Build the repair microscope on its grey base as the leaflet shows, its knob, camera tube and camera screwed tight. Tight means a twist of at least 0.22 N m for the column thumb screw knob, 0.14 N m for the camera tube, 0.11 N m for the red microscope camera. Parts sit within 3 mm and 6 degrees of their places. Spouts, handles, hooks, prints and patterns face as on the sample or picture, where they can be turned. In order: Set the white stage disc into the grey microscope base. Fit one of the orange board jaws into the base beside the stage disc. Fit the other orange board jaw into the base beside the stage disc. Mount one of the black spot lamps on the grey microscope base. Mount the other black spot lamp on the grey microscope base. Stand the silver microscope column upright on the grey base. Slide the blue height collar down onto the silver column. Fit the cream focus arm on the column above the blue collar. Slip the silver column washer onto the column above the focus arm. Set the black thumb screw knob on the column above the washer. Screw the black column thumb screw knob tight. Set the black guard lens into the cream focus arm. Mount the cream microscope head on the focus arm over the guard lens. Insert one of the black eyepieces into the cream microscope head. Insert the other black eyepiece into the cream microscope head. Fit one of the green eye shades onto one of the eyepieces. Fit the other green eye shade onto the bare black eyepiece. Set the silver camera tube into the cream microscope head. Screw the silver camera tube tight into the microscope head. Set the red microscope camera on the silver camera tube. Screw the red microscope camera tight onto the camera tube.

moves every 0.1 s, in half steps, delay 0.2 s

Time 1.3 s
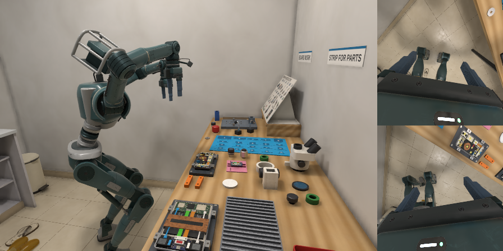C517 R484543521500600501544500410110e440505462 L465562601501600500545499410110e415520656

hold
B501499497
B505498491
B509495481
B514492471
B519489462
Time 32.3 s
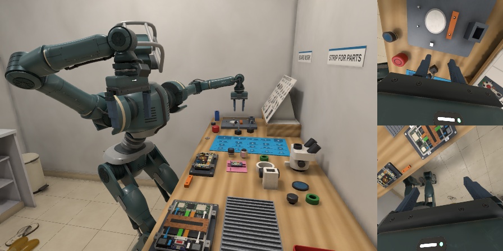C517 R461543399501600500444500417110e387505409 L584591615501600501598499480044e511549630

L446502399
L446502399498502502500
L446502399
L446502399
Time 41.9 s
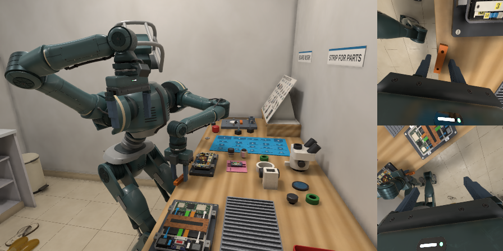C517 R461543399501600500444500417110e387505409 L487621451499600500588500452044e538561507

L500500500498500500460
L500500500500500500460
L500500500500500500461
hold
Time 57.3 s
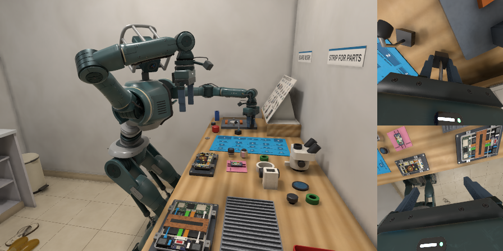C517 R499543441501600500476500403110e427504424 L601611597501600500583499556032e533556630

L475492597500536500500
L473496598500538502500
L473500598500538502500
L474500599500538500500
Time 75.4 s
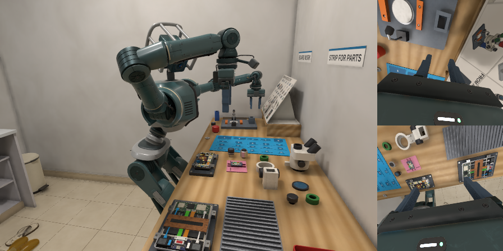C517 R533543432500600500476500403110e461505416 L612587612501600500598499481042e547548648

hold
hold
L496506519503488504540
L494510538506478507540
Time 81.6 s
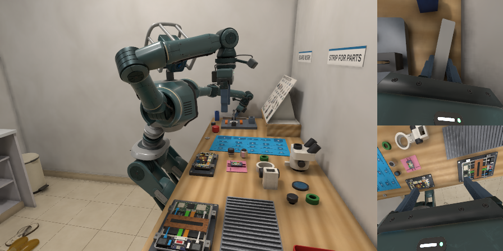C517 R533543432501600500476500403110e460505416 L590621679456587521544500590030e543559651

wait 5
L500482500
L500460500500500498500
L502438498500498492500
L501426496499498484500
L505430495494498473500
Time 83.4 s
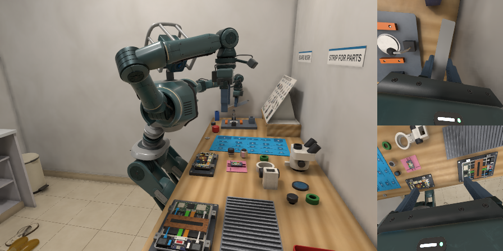C517 R533543432500600500476500403110e460505416 L594593676498599512536490593030e521550663

L523472452488496464500
Re500500500 L524480448488496464500e461508508
L525484446488496464500
L525488446486496464500
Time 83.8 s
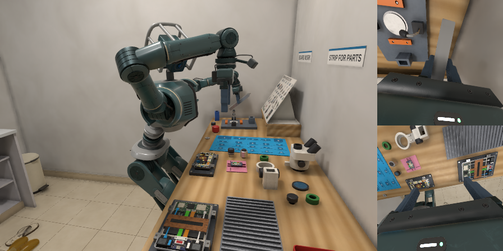C517 R533543432500600500476500403110e460505416 L598586668525597505530488594030e511550665

L523490444485496466500
L523492444484496464500
L523492446486498464500
L523492446486498464500
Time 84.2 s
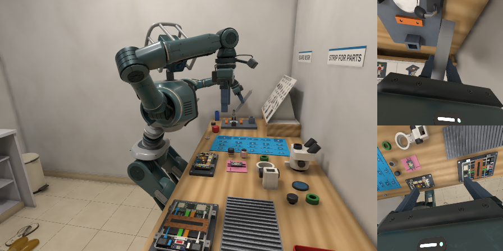C517 R533543432500600500476500403110e460505416 L604583657549587497524489596030e504552666

L525492446484498464500
Re500500500 L523492446484498464500e482510500
L522492446485498466500e487514499
L519490453486498470500e490508500
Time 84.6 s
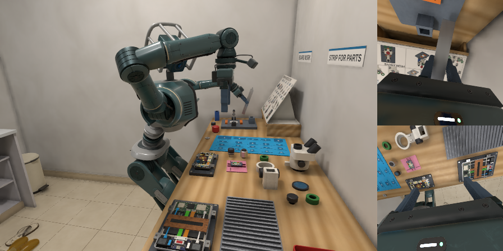C517 R533543432500600500476500403110e460505416 L609582645570571490520494598030e497552666

L515492462489500478500
L507496476493502485500
L503494487496500491500
L501496496
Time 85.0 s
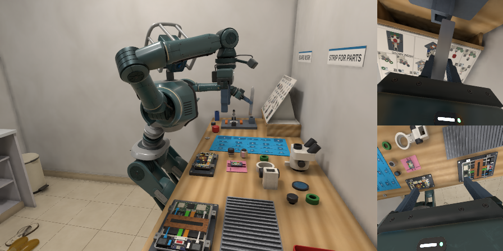C517 R533543432500600500476500403110e460505416 L613581636583553485518499598030e496554666

L502496498500500498500
hold
L500498500500500498500
hold
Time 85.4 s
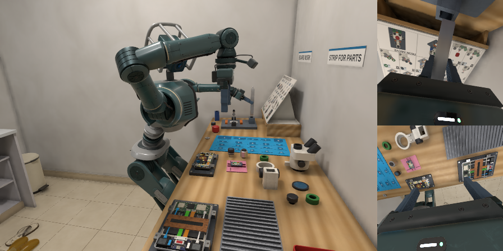C517 R533543432501600500476500403110e460505416 L614580634585550484518500598030e495554666

hold
hold
L498510492500502500500
L497520486500504498500
L498516488
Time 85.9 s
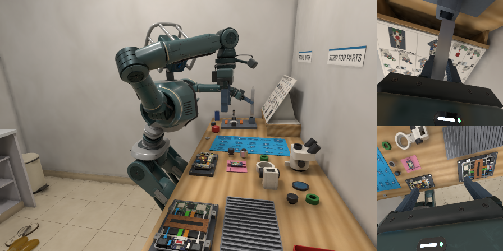C517 R533543432501600500476500403110e460505416 L614580634586549484519500598030e495554666

L497504496500502500500
L498502500
L500506500
L500508500
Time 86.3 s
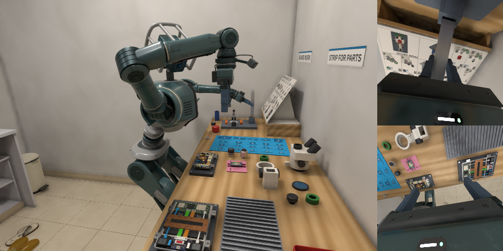C517 R533543432501600500476500403110e460505416 L614583632585549482521500598030e495554666

L500508500
L500508500
L500506500
L500502500
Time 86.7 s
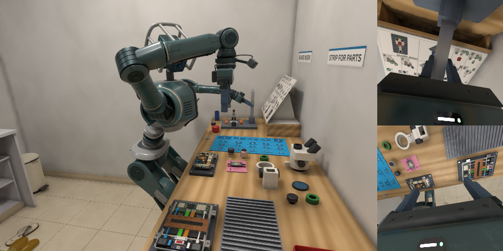C517 R533543432501600500476500403110e460505416 L613585632585549482521500598030e496554666

hold
hold
L500518500
L498536500
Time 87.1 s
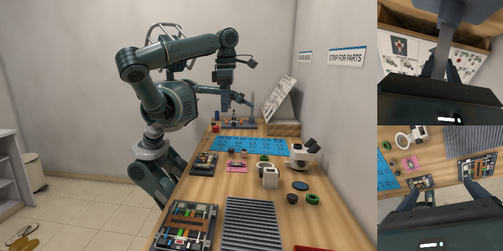C517 R533543432501600500476500403110e460505416 L614586632585549482521501598030e496554666

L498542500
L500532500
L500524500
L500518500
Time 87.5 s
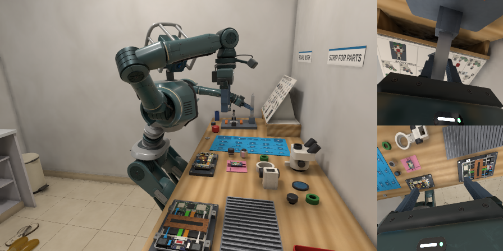C517 R533543432500600500476500403110e460505416 L614592632585549482521501598030e496554666

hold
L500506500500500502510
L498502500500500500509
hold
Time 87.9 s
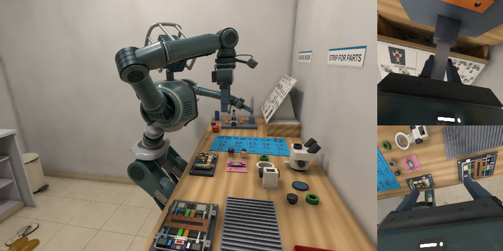C517 R533543432501600500476500403110e460505416 L614596632585549482521500598030e497554666

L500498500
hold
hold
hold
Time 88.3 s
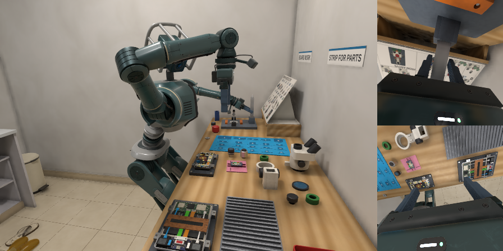C517 R533543432501600500476500403110e460505416 L613596632585549482521500598039e497554666

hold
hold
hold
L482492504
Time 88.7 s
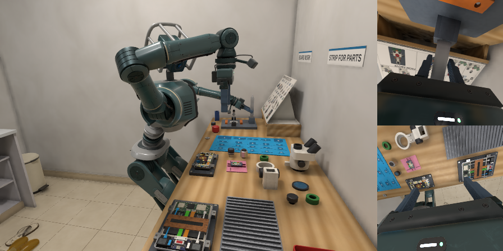C517 R533543432501600500476500403110e460505416 L614596632585549482521500598039e497554666

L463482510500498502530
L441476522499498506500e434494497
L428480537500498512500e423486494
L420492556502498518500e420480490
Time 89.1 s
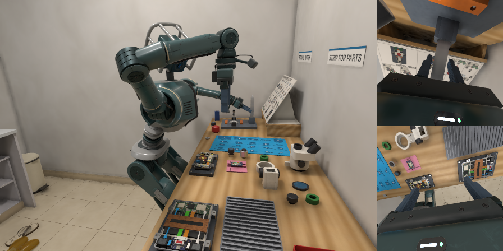C517 R533543432501600500476500403110e460505416 L610594633585549482520500598042e493554666

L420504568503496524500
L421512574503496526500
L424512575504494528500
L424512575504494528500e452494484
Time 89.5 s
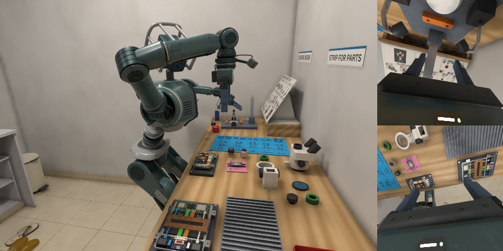C517 R533543432501600500476500403110e460504416 L594592644579559485518502598069e477550664

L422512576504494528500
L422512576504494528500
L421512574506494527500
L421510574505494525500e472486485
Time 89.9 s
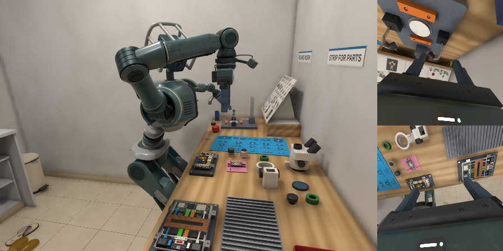C517 R533543432501600500476500403110e460504416 L577595659566574490513502599069e466548660

L425510571505494525500e479486488
L444508555504494520500e491490494
L464504534503496514500
L482504520
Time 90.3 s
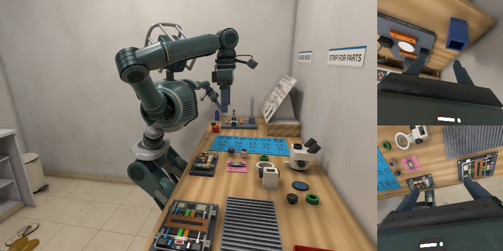C517 R533543432501600500476500403110e460505416 L561597675552586495508501600069e460545657

L490502510501500504500
L495502505
hold
hold
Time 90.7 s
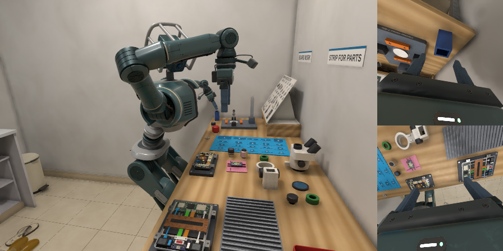C517 R533543432501600500476500403110e460505416 L555598680546589497507500600069e459543656

L500500500
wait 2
L500518502500498500500
L499536504500496500500
L498546502
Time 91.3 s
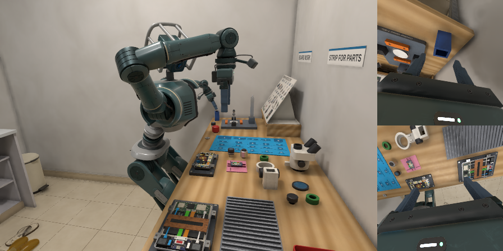C517 R533543432501600500476500403110e460505416 L555598680546589497507500600069e459543656

L500542500
L500534500
L500524500
L500514500
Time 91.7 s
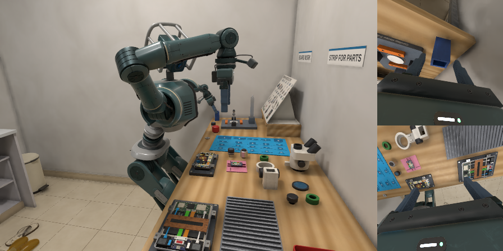C517 R533543432501600500476500403110e460505416 L555607681546589497505500600069e460544657

hold
hold
hold
L500500500500500500460
L500500500500500500460
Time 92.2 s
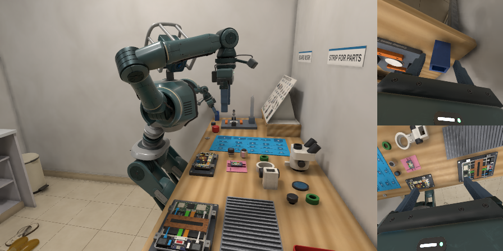C517 R533543432501600500476500403110e460505416 L555610681546589498505500600069e461545657

L500500500500500500460
L500500500500500500460
L500500500500500500460
L500500500500500500490
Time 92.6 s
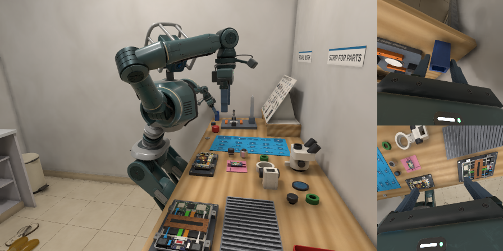C517 R533543432501600500476500403110e460505416 L555610681546589498505500600044e461545657

L500500500500500500490
L500500500500500500490
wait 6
L500482500
L500464500e495494497
L500442500e493492495
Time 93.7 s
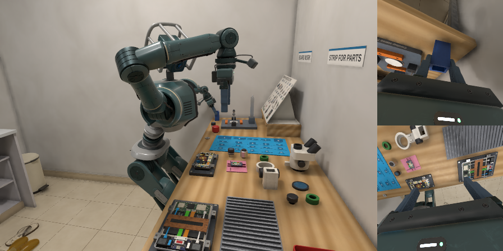C517 R533543432501600500476500403110e460505416 L555609681546589498505500600043e461545657

L500428500e493490495
L500414500
L500406500
L500402500
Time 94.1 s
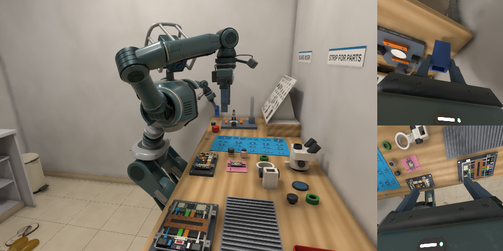C517 R533543432501600500476500403110e460505416 L555596681546589498505500600043e459543656

L500408500
L500426500e506488501
L502450500
L502474502
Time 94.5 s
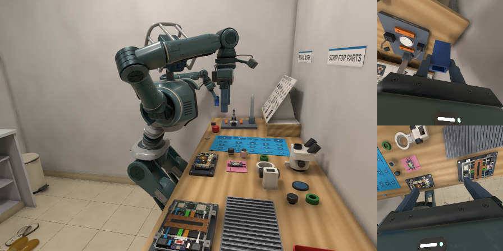C517 R533543432501600500476500403110e460504416 L555577681546589498505500600043e460538656

hold
hold
hold
hold
B499500499
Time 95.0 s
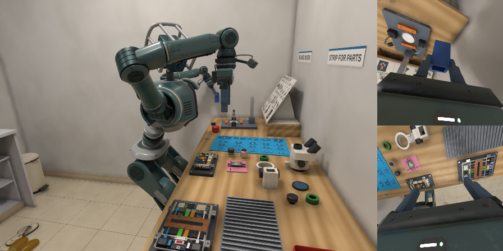C517 R533543432501600500476500403110e460505416 L555572681546589498505500600043e461537656

B498503491
B496507475
L500500500 B493512457
B491516443
B490518434
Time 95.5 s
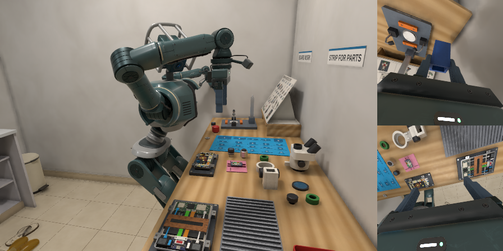C517 R527543432500600500471500404110e456505418 L561572679546589495510500600043e464537658

B490519432
B491518436
B492515445
B494511458
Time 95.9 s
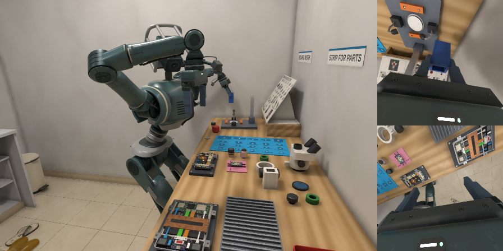C517 R504543431501600500454500411110e433505430 L584572667544589487529500596043e484537665

B496506475
hold
hold
hold
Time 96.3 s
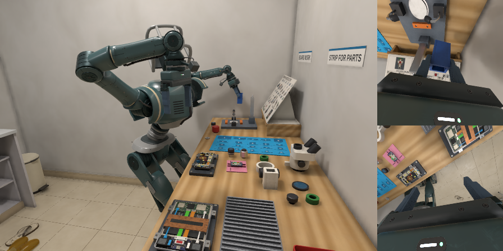C517 R492543433501600500444500417110e418505442 L596572659542589482539500592043e499537668

hold
hold
L500480500500498500500
L500456500500496500500
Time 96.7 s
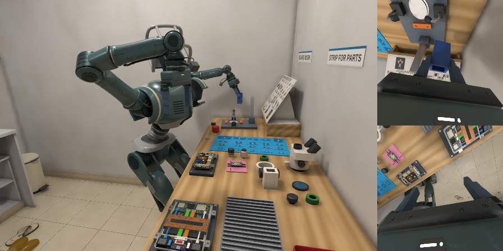C517 R492543433501600500445500417110e418505442 L596572659542589482538500592043e499537667

L502430498500492500500
L505416493500490500500
L515418474500490500500
L525430452500490500500
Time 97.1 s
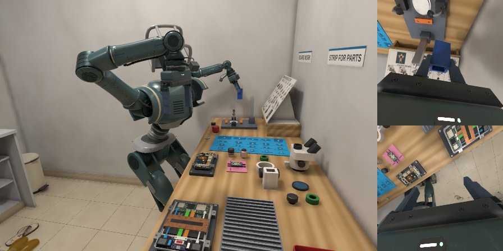C517 R492543433501600500445500417110e418505442 L596561659543589484534500594043e500534667

L535454431500488500500
L541476420500488500500
L544492415500490498500
L543498422500490498500e554486493
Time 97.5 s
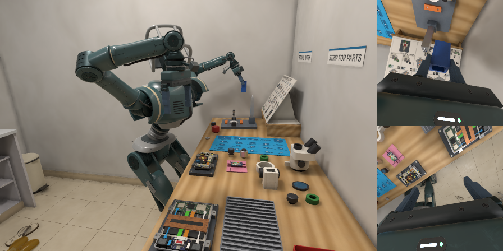C517 R492543433501600500445500417110e418505442 L602549648544589488527500596043e507526665

L530500441e543492493
L519500461498496500500
L510500480
L506500491
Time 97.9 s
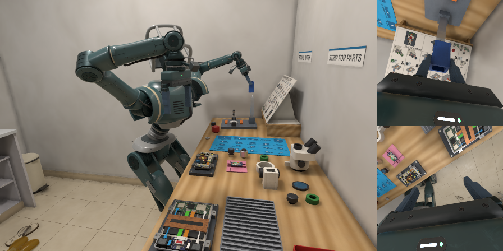C517 R492543433501600500445500417110e418505442 L610548634544589490521500598043e517522664

L503500495
hold
hold
hold
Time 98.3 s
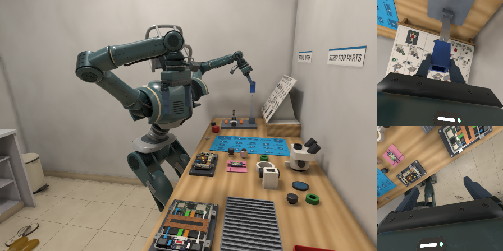C517 R492543433501600500445500417110e418505442 L611548631544589490520501598043e519521663

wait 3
L503510504500498500500
L504520507
L504524507500498498500
L501522504
L500518502
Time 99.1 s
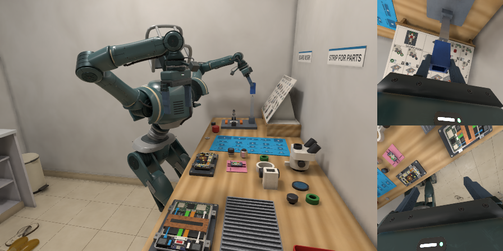C517 R492543433501600500445500417110e418505442 L611551632545589490520501598043e519521663

L500514500
L500510500
L500506500
hold
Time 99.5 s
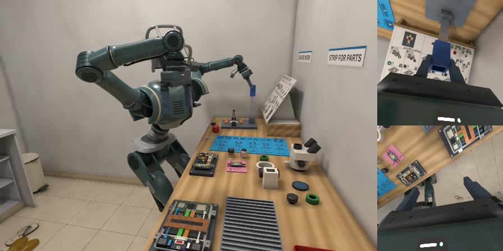C517 R492543433501600500445500417110e418505442 L611555632545589490519501598043e518522664

hold
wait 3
L500504500
L500510500500500502500
L500512502
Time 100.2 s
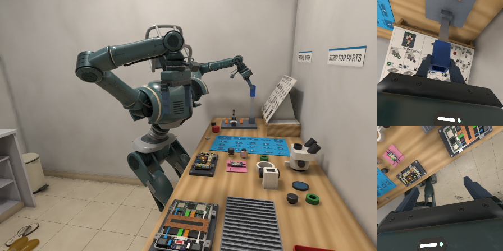C517 R492543433501600500445500417110e418505442 L612555632545589490519501598043e518523664

L500510500
L500508500
L498508500
L498506500
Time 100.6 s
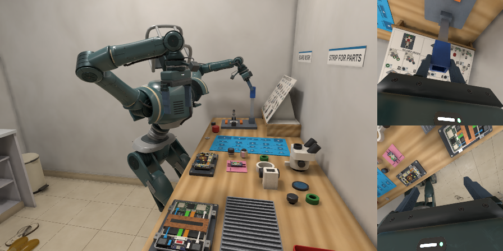C517 R492543433501600500445500417110e418505442 L612558632544589491519501598043e518523664

L500502500
hold
hold
L500518500
L500540500
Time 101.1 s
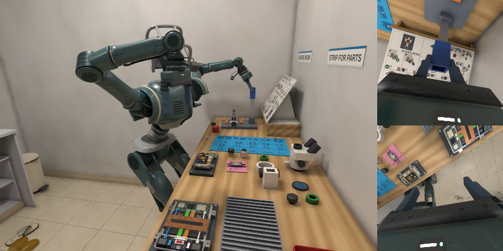C517 R492543433501600500445500417110e418505442 L611559633544589491519501598043e518523664

L500554500
L500556500
L500556500
L498558500
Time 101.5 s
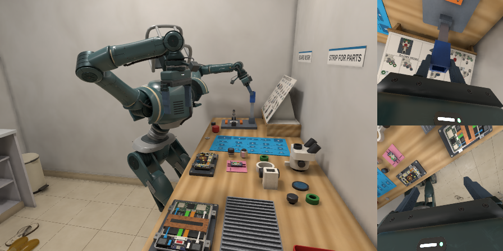C517 R492543433501600500445500417110e418505442 L612567633544589491519501598043e517524664

L500558500
L500558500
L500558500
L500556500
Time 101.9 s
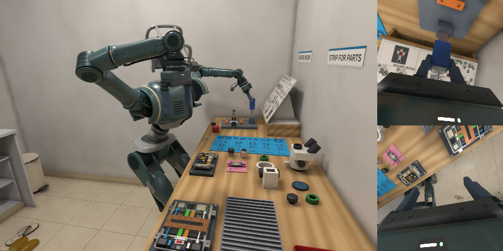C517 R492543433501600500445500417110e418505442 L612579632545589490519501598043e517525665

L500548500e509510502
L500538500e507510503
L500526500
L498518500
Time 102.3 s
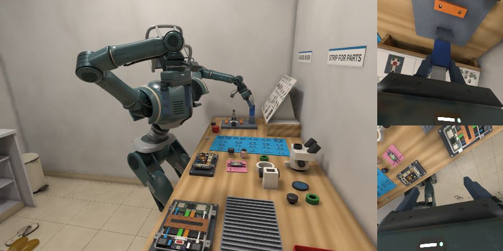C517 R492543433501600500445500417110e418505442 L612590632545589490519501598043e519526665

hold
L500502500502500500510
L500502500500500500509
hold
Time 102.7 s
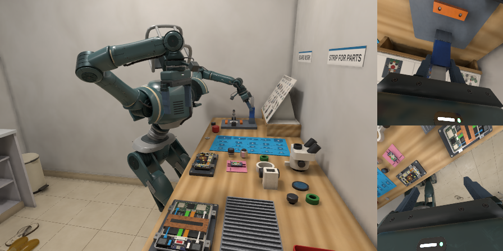C517 R492543433501600500445500417110e418505442 L612593632545589491519501598043e519527665

L500498500
hold
hold
hold
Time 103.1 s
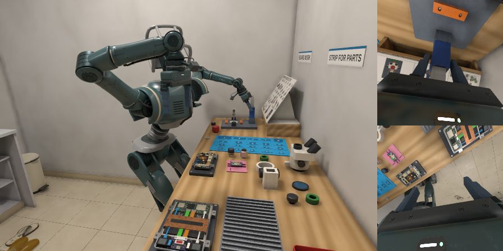C517 R492543433501600500445500417110e418505442 L612594632545589491519501598052e519527665

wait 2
L492484502
L482466504
L467444501
L456432497
L449428490
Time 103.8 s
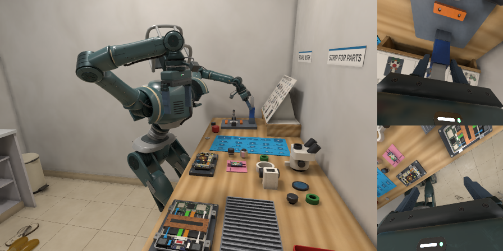C517 R492543433501600500445500417110e418505442 L610590633545589491519501598052e517526665

L447432489
L457446489e458496496
L470462492e476514503
L485482495e491514504
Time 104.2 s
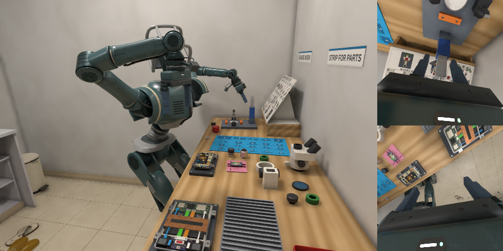C517 R492543433501600500445500417110e418505442 L600576631545589491519500598052e505522664

L496494499e498506502
Le502502502
hold
B500499499
